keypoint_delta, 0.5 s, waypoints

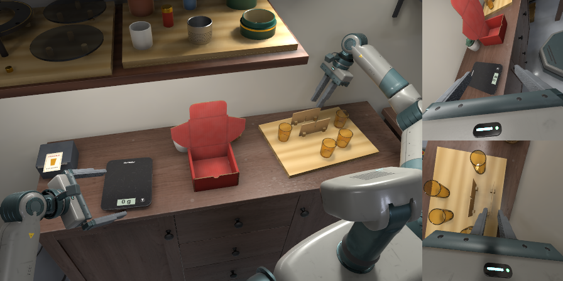R 420 850 1040, -33 94 -10, -30 0 95, 30. L -293 781 548, 45 66 60, 49 38 -78, 128. Base. Camera 961, -1 72 70, 100 1 0

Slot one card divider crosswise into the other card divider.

R493542493499501504501501496 L500500500501500500501500500
